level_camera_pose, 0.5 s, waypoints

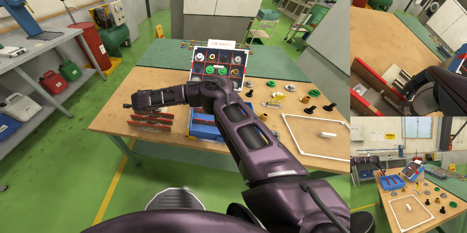R -121 479 412, 1 100 3, 18 -3 98, 9, tips 12 29 105, 20 50 106, 5 50 105, -8 34 56, -18 33 50. Base. Head 0 52. Camera 529, 0 79 62, 100 0 0
R470620353501600503518497598009t500500500i500500500m500500500r500500500l500500500 B500500500 E500500

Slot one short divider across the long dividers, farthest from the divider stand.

R470624353501600504518496598000t503521492i498486496m500488496r499500499l500500499 E500499
